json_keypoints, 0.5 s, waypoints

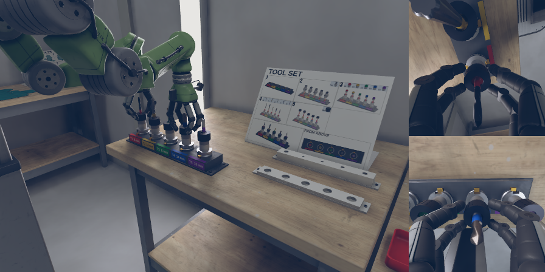R 417 -80 115, 0 0 -100, 2 -100 0, 34, tips 18 -25 146, 18 25 147, -18 25 147, -18 -25 146. L 417 166 115, 0 0 -100, -96 27 0, 35, tips 18 25 147, 18 -25 147, -18 -25 147, -18 25 146. Base. Camera -160 -694 425, 68 63 -38, 67 -75 -4
{"right": {"points": [416.8, -79.4, 234.6, 416.1, -52.6, 114.6, 417.1, -106.6, 114.6], "thumb": [18.0, -24.9, 146.4], "index": [18.4, 25.1, 146.8], "middle": [-18.4, 25.1, 146.8], "ring": [-18.4, -24.8, 146.1]}, "left": {"points": [417.4, 165.9, 235.1, 390.5, 173.6, 115.2, 443.2, 158.8, 115.0], "thumb": [18.3, 25.5, 146.6], "index": [18.4, -25.3, 146.9], "middle": [-18.4, -25.2, 146.7], "ring": [-18.4, 25.0, 146.4]}, "base": [0.0, 0.0, 0.000]}

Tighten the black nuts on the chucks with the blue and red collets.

{"right": {"points": [416.6, -79.9, 235.2, 402.9, -70.2, 115.2, 430.0, -89.1, 115.1], "thumb": [18.0, -16.9, 146.4], "index": [18.4, 16.0, 146.3], "middle": [-18.4, 15.9, 146.3], "ring": [-18.4, -17.7, 146.1]}, "left": {"points": [416.1, 166.5, 235.5, 405.9, 158.1, 115.6, 426.3, 174.3, 115.5], "thumb": [18.3, 15.2, 146.6], "index": [18.4, -14.8, 146.0], "middle": [-18.4, -15.7, 145.8], "ring": [-18.4, 16.3, 145.9]}, "base": [0.0, 0.1, 0.000]}
